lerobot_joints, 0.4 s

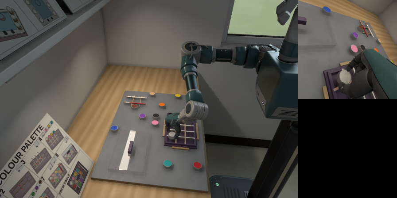R joints 90 5 -109 104 -116 102 -35, 457 62 66, -1 0 -100, 71 -70 -1, 18, tips 16 24 124, 15 69 125, 7 45 62, -10 42 56, -22 41 50. Torso joints 632. Base. Camera 475 836 798, 10 -81 -57, -99 -13 1
{"j1.pos": 89.9, "j2.pos": 5.2, "j3.pos": -109.0, "j4.pos": 103.7, "j5.pos": -115.8, "j6.pos": 101.9, "j7.pos": -34.9, "grip.pos": 19, "thumb_x.pos": 15.5, "thumb_y.pos": 24.4, "thumb_z.pos": 124.1, "index_x.pos": 14.7, "index_y.pos": 69.1, "index_z.pos": 125.4, "middle_x.pos": 6.5, "middle_y.pos": 45.3, "middle_z.pos": 62.5, "ring_x.pos": -9.9, "ring_y.pos": 42.1, "ring_z.pos": 55.9, "little_x.pos": -21.6, "little_y.pos": 41.4, "little_z.pos": 50.5, "t1.pos": 632.1, "forward.pos": 0.0, "left.pos": 0.0, "turn_left.pos": 0.0}

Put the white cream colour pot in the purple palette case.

{"j1.pos": 89.7, "j2.pos": 4.9, "j3.pos": -109.3, "j4.pos": 103.3, "j5.pos": -116.2, "j6.pos": 101.8, "j7.pos": -34.7, "grip.pos": 3, "thumb_x.pos": 17.2, "thumb_y.pos": 41.5, "thumb_z.pos": 119.9, "index_x.pos": 17.6, "index_y.pos": 51.4, "index_z.pos": 120.2, "middle_x.pos": 6.5, "middle_y.pos": 45.4, "middle_z.pos": 62.4, "ring_x.pos": -10.0, "ring_y.pos": 42.3, "ring_z.pos": 55.8, "little_x.pos": -20.9, "little_y.pos": 41.5, "little_z.pos": 51.1, "t1.pos": 632.1, "forward.pos": 0.0, "left.pos": 0.1, "turn_left.pos": 0.0}
